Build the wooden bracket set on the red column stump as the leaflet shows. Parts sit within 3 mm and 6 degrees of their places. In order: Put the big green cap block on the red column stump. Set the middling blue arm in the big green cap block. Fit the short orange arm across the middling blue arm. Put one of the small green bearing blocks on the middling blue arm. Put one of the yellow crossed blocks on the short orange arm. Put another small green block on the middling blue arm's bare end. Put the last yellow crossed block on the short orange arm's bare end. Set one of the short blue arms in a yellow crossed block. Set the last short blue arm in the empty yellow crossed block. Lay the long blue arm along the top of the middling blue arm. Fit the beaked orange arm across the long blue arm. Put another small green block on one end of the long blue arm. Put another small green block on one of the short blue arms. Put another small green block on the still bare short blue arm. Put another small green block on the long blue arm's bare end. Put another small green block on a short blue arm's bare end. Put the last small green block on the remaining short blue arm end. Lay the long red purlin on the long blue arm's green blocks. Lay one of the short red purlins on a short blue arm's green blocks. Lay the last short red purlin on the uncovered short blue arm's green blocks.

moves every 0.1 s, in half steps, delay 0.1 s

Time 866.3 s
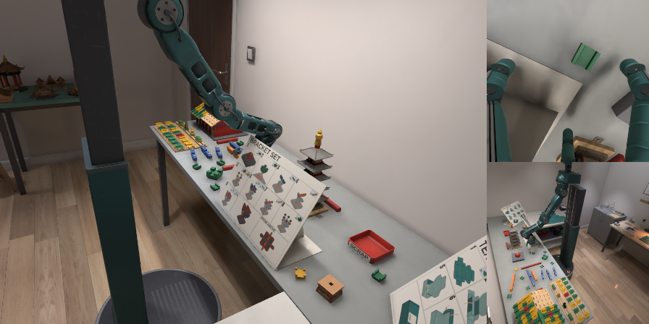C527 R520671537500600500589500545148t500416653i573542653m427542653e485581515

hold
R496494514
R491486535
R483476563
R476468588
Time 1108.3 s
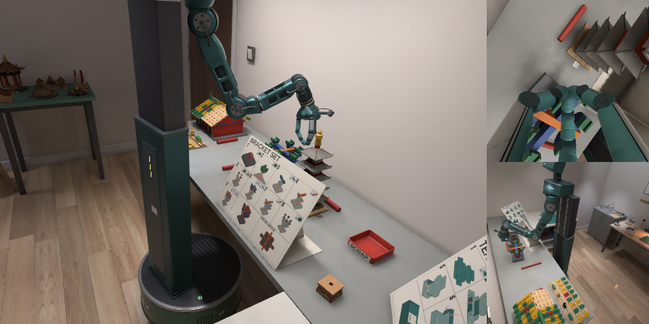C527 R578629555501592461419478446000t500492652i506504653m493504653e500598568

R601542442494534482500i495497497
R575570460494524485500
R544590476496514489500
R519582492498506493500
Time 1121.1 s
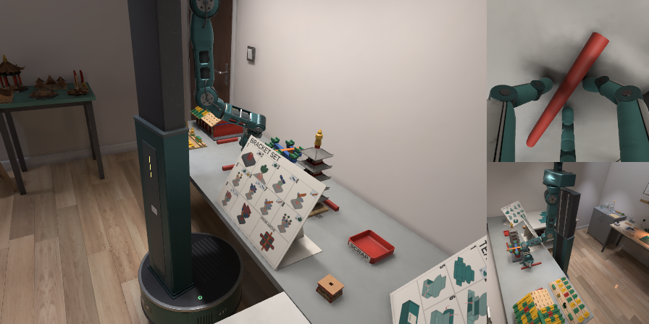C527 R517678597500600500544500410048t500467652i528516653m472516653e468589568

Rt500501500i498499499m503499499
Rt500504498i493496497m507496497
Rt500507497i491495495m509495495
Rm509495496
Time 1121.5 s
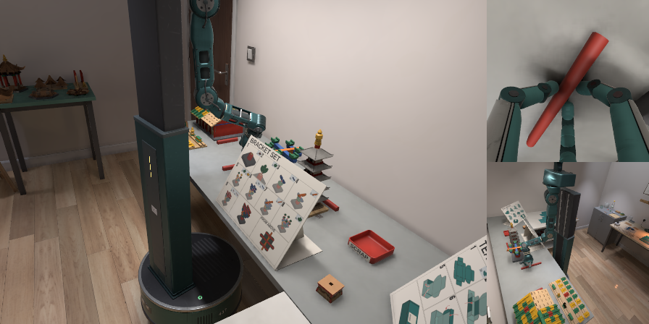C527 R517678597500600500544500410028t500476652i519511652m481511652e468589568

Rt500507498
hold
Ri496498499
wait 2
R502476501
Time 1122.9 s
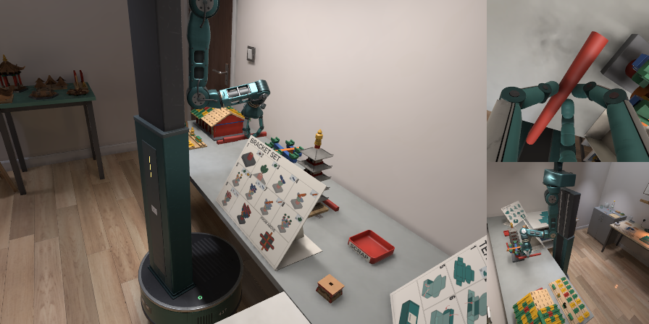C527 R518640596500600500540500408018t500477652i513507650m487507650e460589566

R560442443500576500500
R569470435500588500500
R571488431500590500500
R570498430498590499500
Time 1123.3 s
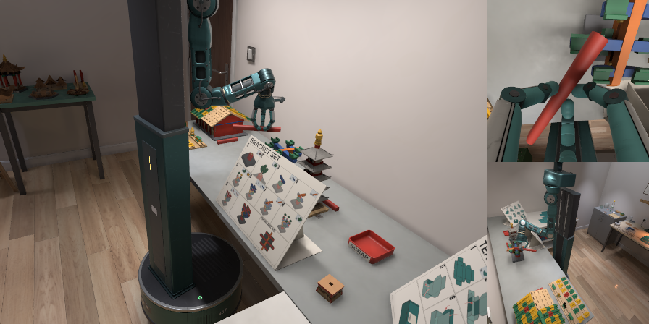C527 R531626583500600501482501402018t500477652i513507650m487507650e465589568

R571502431498590499500
R570502433498588499500
R568502436498582499500
R554508448498568499500
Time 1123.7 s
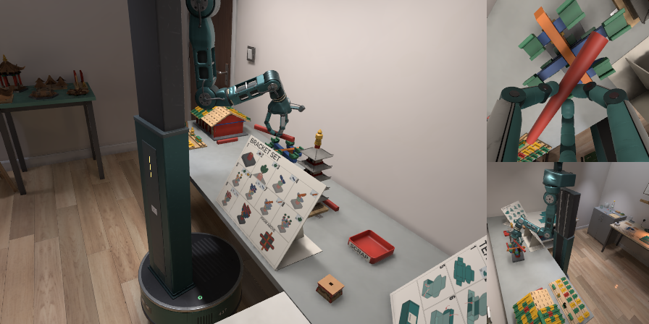C527 R546626568500600501425500434018t500477652i513507650m487507650e470589567

R541514461498552499500
R524524476498530499500
R510530490498514499500
R501520498
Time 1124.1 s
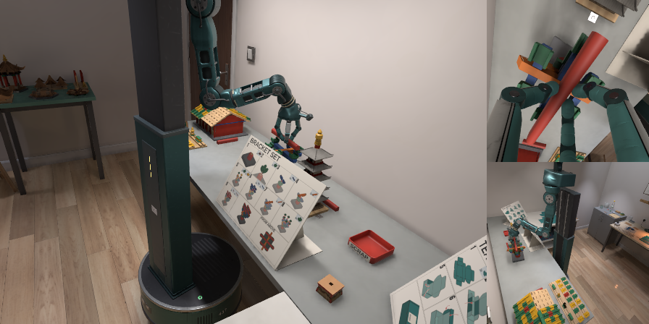C527 R554629561500600501408500461018t500477652i513507650m487507649e475589566

R500506500
hold
hold
R500504500
R500508500503500502500
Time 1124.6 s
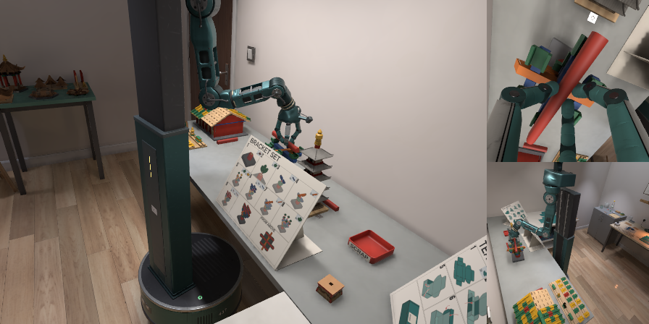C527 R554631561500600500407500463018t500477652i513507650m487507649e474589566

R498510499505500504500
R500508497506500502500
R500508500
R500508500
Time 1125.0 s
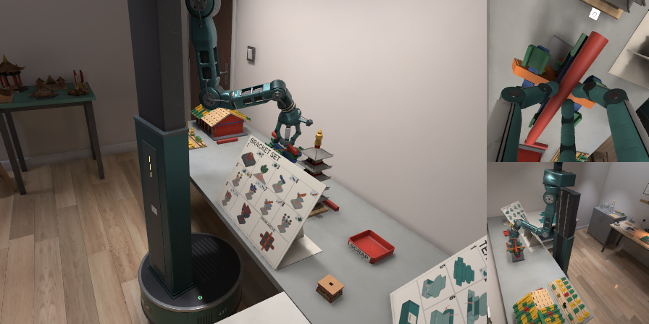C527 R554633561498600503407500463018t500477652i513507650m487507649e475589566

R500508500
R500510500
R500510500500502500500
R500510500
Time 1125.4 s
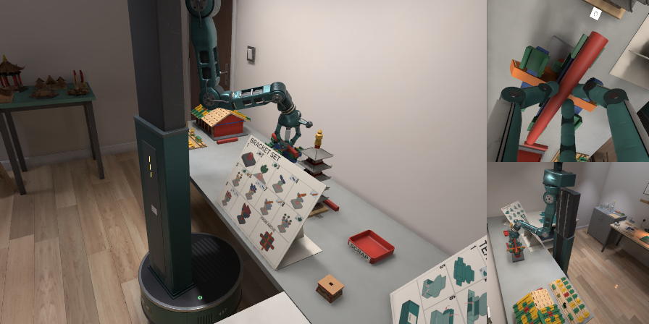C527 R554636561498600503407500463018t500477652i513507650m487507649e475589566

hold
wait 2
Rt500506498i498499499m501499500
Rt500499499i506503501m494503502
Rt500492500i514508502m486508503
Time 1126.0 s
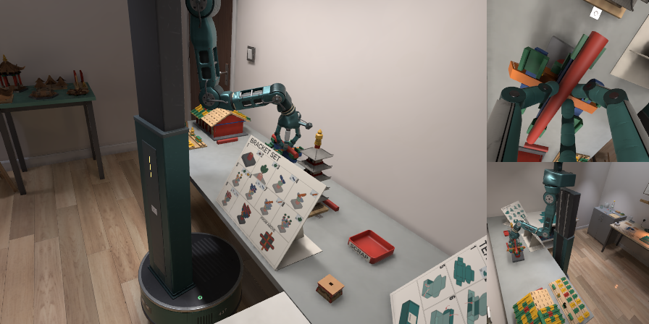C527 R554637560499600503407500464018t500477652i513507650m487507649e474589566

Rt500489500i516509502m484509502
Ri513507502m487508502
Ri506504501m493504501
Rt500499500
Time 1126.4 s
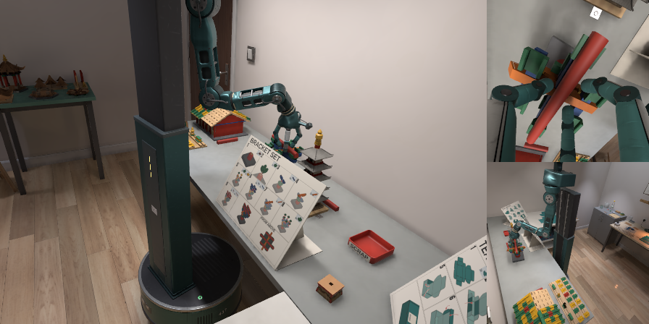C527 R554637560499600503407500464043t500469652i526515652m475514652e474589566

hold
hold
hold
R499484502
R496468505498496499500
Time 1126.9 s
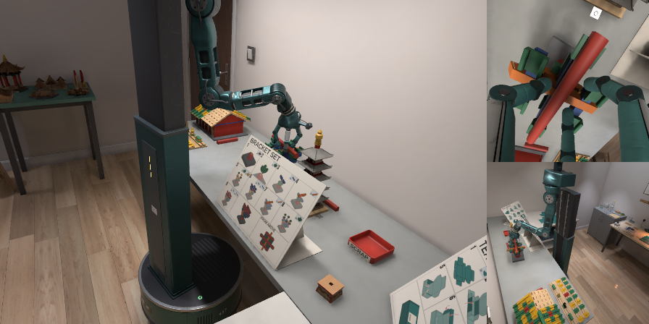C527 R554636561498600503407500464051t500466652i529517653m470517653e474589566

R490466513500484497500
R484472520499474494500
R479476530501462493500
R478478538500450490500
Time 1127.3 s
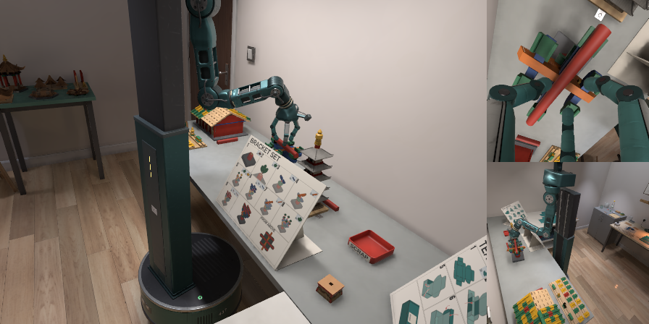C527 R552630563501600503411502454051t500466652i529517653m470517653e473589566

R475486549500436490500
R474494559499424489500
R475500564497416488500
R477504568495412486500
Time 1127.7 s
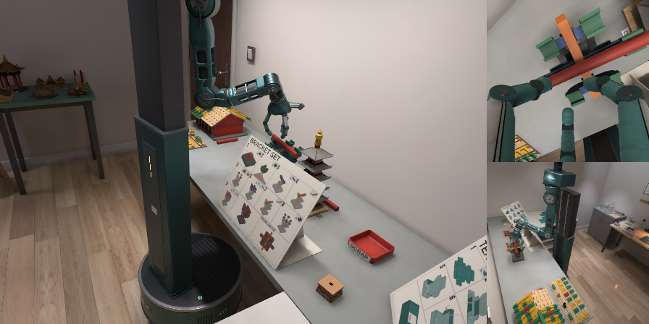C527 R546627575509600504449508414051t500466652i529517653m470517653e470589567

R479506570494410485500
R477508568494410482500
R475512564493412479500
R473518560492416478500
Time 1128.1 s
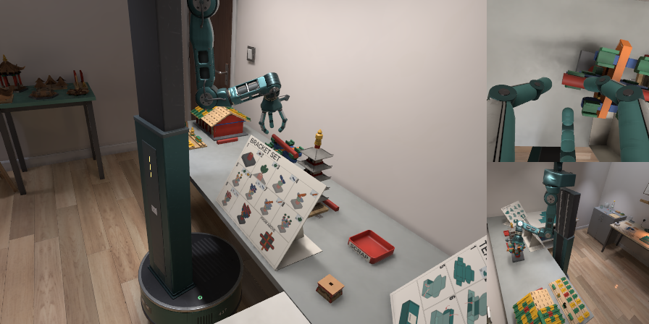C527 R541628590518598507515504401051t500466652i529517653m470517653e470589568

R470526561490416477500
R467536558490414477500
R465542554489414476500
R465542551487414475500
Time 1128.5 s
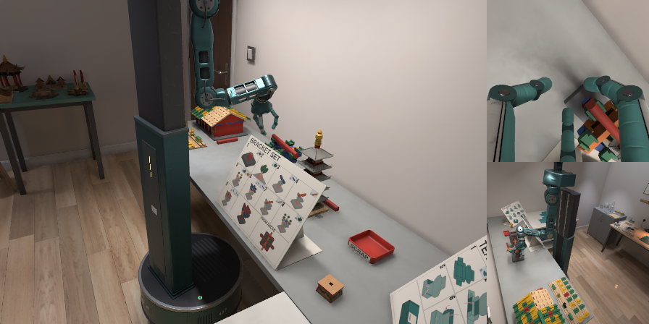C527 R535634602527595513566492425051t500466652i529517653m470517653e468589568

R465540548485414473500
R468538544484414472500
R469534539483416474500
R472528536479416476500
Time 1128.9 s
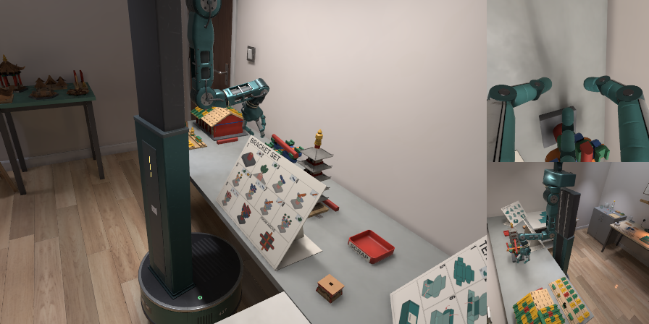C527 R527644614535590524594466490051t500466652i529517653m470517653e465589567

R474524533477416477500
R477522533476416479500
R477518533473418479500
R475514531472418481500
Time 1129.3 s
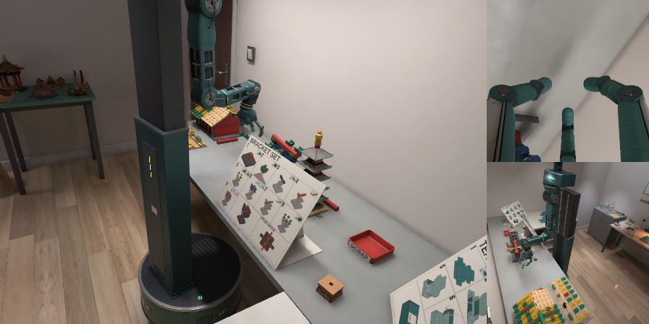C527 R521649621534589530572455553051t500466652i529517653m470517653e466589568

R475510529471416482500
R478508528470416484500
R476506527469416488500
R475504529469416491500
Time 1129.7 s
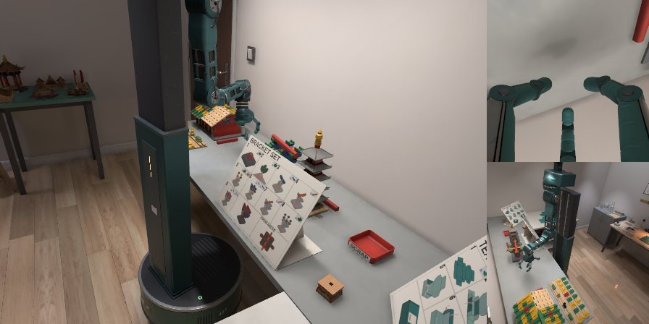C527 R516651628526592529519466592051t500466652i529517653m470517653e468589571

R475502529471416492500
R475500529471414492500
R475500529475412493500
R475502526479412494500
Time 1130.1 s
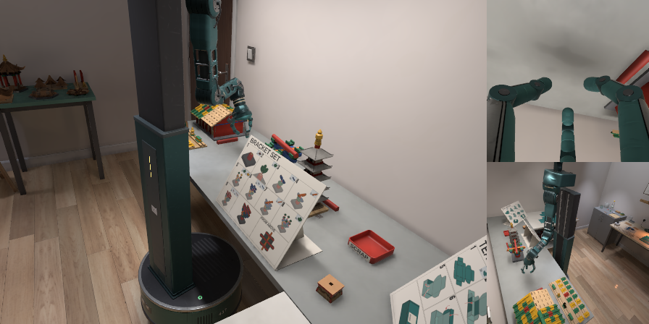C527 R510652634516596521455488589051t500466652i529517653m470517653e469589576

R474502523481412495500
R474500523484410495500
R474500523488410496500
R474502523490410497500
